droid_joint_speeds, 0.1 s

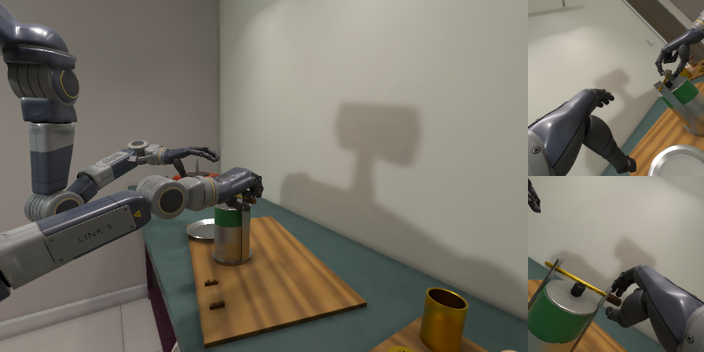R joints 2 11 -35 94 7 -18 3, 542 79 190, 59 45 -67, 59 33 74, 26, tips 14 26 124, 24 68 125, 6 67 125, -10 41 62, -22 40 56. L joints 81 2 -24 108 82 -82 -75, 429 336 213, 70 -23 -68, -60 33 -73, 96, tips 15 18 119, 21 -112 120, 4 -113 122, -13 -113 118, -28 -110 98. Torso joints 614. Base. Camera 427 -509 360, 24 95 -18, 97 -24 2

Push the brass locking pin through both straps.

[0.00, 0.00, 0.00, 0.00, 0.00, 0.00, 0.00, 0.72, 0.000, 0.000, 0.000, 0.000, -0.011, 0.000, 0.000, 0.000, 0.000, 0.000, 0.000, 0.000, -0.003, -0.002, 0.012, 0.00, 0.00, 0.00, 0.00, 0.00, 0.00, 0.00, 0.00, 0.000, 0.000, 0.000, 0.000, 0.000, 0.000, 0.000, 0.000, 0.000, 0.000, 0.000, 0.000, 0.000, 0.000, 0.000, 0.000, 0.000, 0.000, 0.00]
